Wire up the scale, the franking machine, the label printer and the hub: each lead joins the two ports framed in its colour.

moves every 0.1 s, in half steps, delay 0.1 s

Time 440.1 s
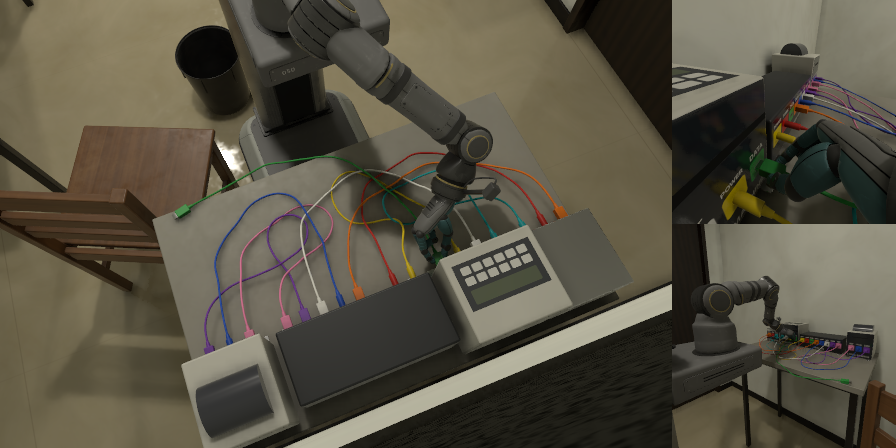C569 R535728316524575438406502466003t512528604i513551606m505538552e488654386

R513502482500516498500i510462474
Rt507537477i509461473
hold
R506504485
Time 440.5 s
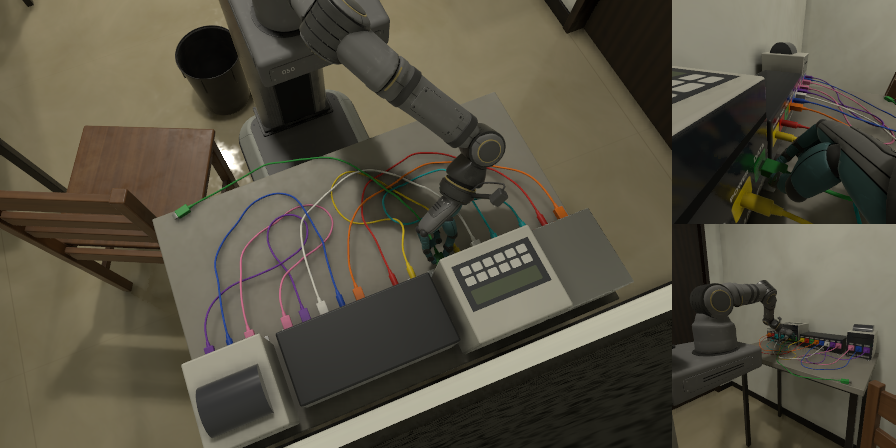C569 R536728316520575437404502473001t508531602i513553606m505538552e491657387

Rt510534479
hold
Rt509525488i507465482
R501500494500496500500t503509497i502487496
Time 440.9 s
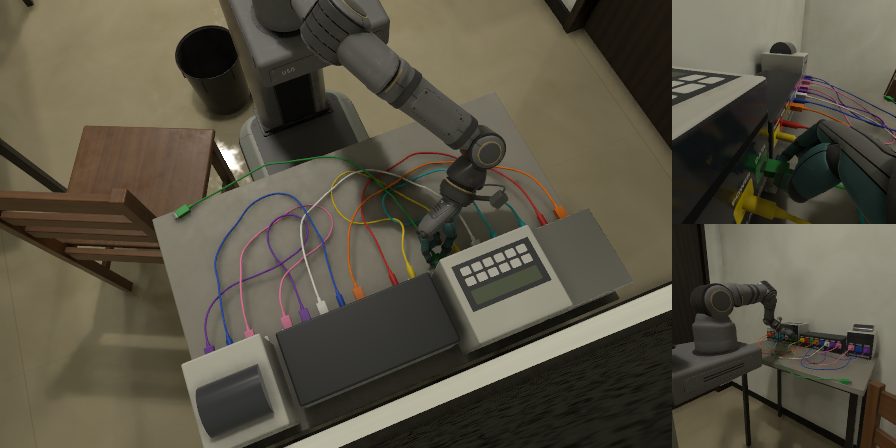C569 R536728315519575437404502473000t506533601i513554606m505538552e491658387

R496500497t500499500i500501500
R496500499498496500500i500501500
R496500499t501499500i500501500
Rt501498500i500501500
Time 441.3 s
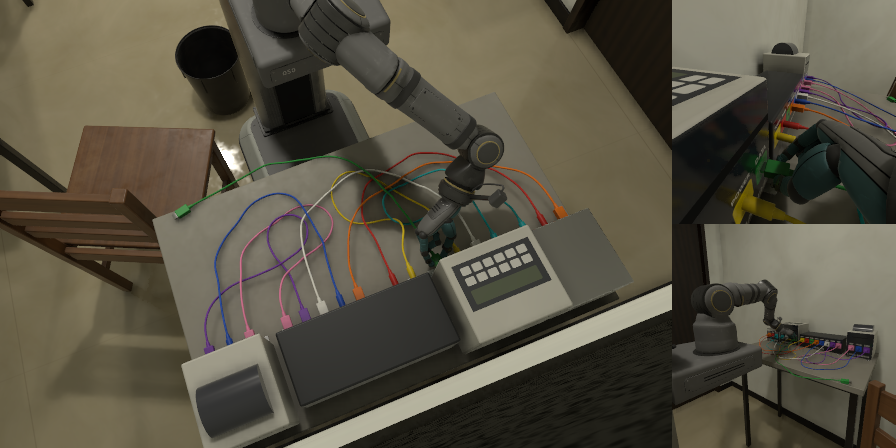C569 R536728315521575437404502471004t505531602i512557606m505538552e490656386

Rt502493500i500504499m500500501
Rt505490502m500499505
Rt505492502i500501499m500499507
Rt504495502m500499506
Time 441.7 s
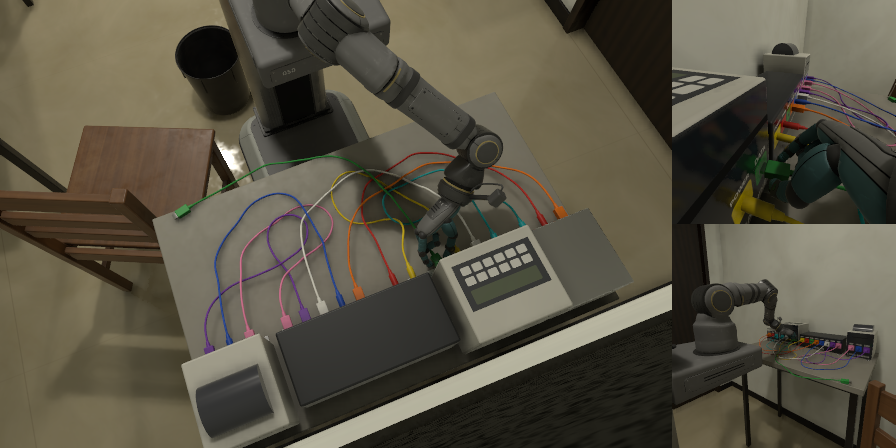C569 R536728315521574436404502471013t509523603i512560605m505537556e490656386

R498500502m500500502
R493502509500496502500m500500502
R487504518499492504500t501500500i500499500m500500502
R484504524497488504500
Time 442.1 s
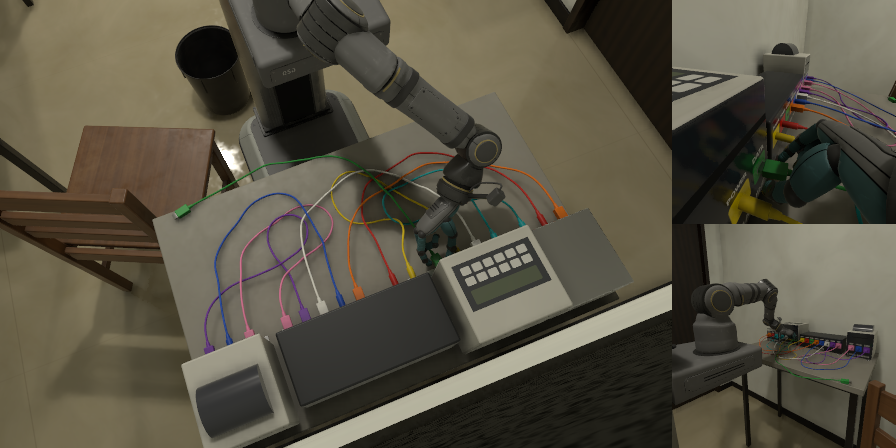C569 R535729317521574437405501469015t512520604i512559605m505536560e489655386

R484506526497488504500m500500502
R489504519500490502500
Rm500501501
hold
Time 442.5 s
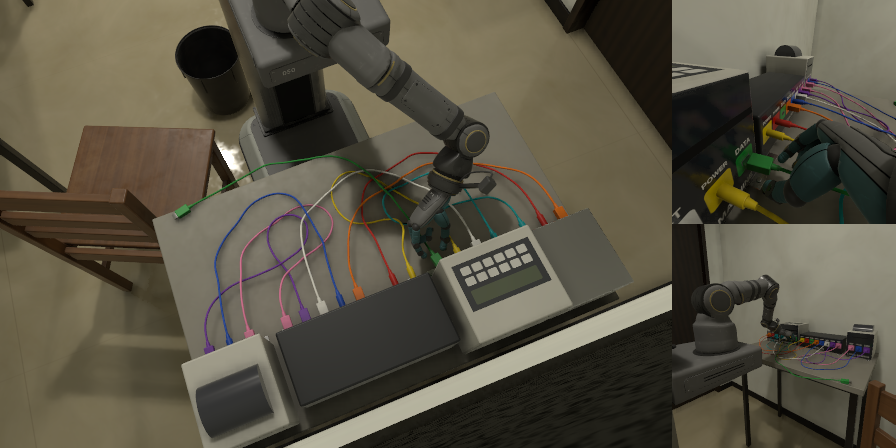C569 R533730320524574438407499463015t512520604i512559605m505536562e487651386

hold
R496500499
R494502497500502498500t500502500i500498500
Rt500504500i500496500
R496500497i500495500
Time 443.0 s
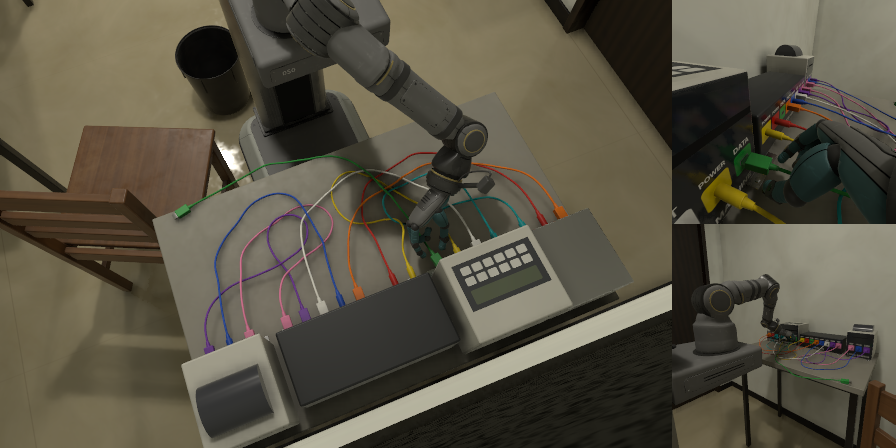C569 R532730320524574438407500464014t512521604i513558605m505537562e486651386

Rt500504500i500495500
Ri500495500
Rt500503500i500495500
Rt500503500i500495500
